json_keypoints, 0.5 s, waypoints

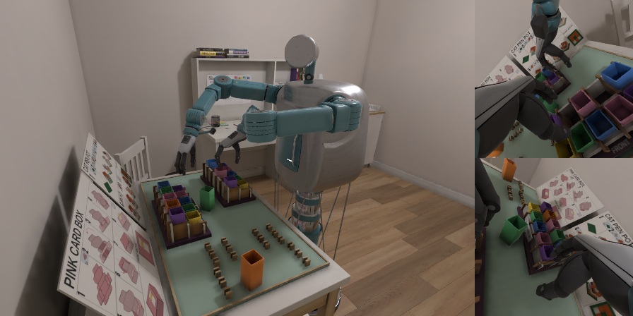R 573 -51 132, 0 -1 -100, 63 78 0, 63, tips 15 8 124, 24 86 126, 6 85 126. L 403 -14 157, 2 0 -100, -98 -19 -2, 63, tips 15 -8 124, 24 -86 126, 7 -86 126. Base. Camera 651 943 564, -27 -89 -37, -96 28 2
{"right": {"points": [572.4, -50.5, 251.7, 547.0, -83.6, 131.8, 598.8, -19.1, 131.5], "thumb": [15.2, 7.8, 124.4], "index": [23.8, 85.7, 125.9], "middle": [6.5, 85.5, 125.8]}, "left": {"points": [401.3, -14.1, 277.1, 362.7, -21.9, 156.4, 444.0, -6.0, 157.8], "thumb": [14.6, -8.0, 124.5], "index": [24.3, -85.8, 125.5], "middle": [6.6, -85.9, 125.7]}, "base": [0.0, 0.0, 0.000]}

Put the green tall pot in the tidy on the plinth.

{"right": {"points": [519.6, 72.7, 249.0, 493.5, 39.8, 129.1, 546.0, 104.8, 129.0], "thumb": [15.4, 7.7, 124.4], "index": [23.8, 85.9, 125.9], "middle": [6.5, 85.7, 125.8]}, "left": {"points": [422.0, 137.7, 275.8, 381.7, 128.5, 155.7, 462.7, 148.4, 156.0], "thumb": [14.7, -7.2, 124.4], "index": [24.3, -86.0, 125.5], "middle": [6.5, -86.2, 125.7]}, "base": [-0.1, -0.2, 0.000]}
